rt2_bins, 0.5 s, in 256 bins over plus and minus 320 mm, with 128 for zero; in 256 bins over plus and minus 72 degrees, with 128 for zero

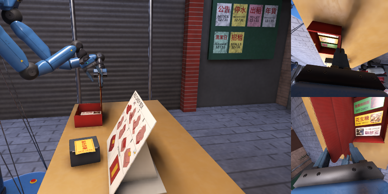R 587 72 273, 50 0 -87, -87 0 -50, 61. L 609 170 192, 0 -53 -85, 100 -1 1, 2. Base. Camera 637 -1332 502, 19 95 -26, 98 -19 1

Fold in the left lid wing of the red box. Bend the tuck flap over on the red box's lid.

0 112 128 121 128 115 128 90 128 128 128 128 128 128 255 128 128 128
